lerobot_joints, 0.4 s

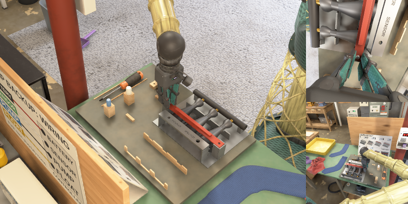R joints 121 73 51 119 93 78 -26, 615 -419 98, 0 -1 -100, 93 -36 0, 17. Torso joints 612. Camera 1481 71 1108, -59 -37 -72, -54 84 1
{"j1.pos": 121.3, "j2.pos": 72.7, "j3.pos": 50.5, "j4.pos": 119.2, "j5.pos": 92.6, "j6.pos": 77.6, "j7.pos": -25.9, "grip.pos": 15, "t1.pos": 611.7}

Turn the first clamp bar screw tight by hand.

{"j1.pos": 120.5, "j2.pos": 72.3, "j3.pos": 51.3, "j4.pos": 118.4, "j5.pos": 92.6, "j6.pos": 77.1, "j7.pos": -72.4, "grip.pos": 16, "t1.pos": 611.3}
